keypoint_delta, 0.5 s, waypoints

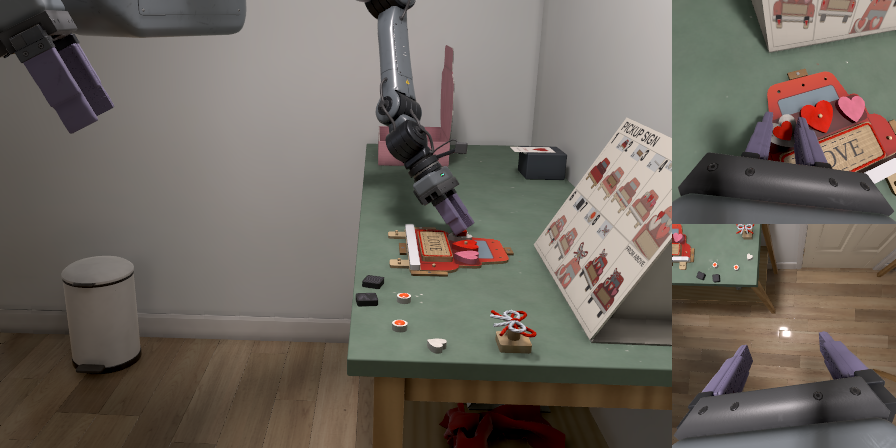R -248 95 687, 43 90 6, 16 -1 -99, 94. L 261 419 1339, 54 77 -33, -51 0 -86, 32. Camera 456, 0 30 95, 100 0 0

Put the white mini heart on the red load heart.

L495478475493501494497501492
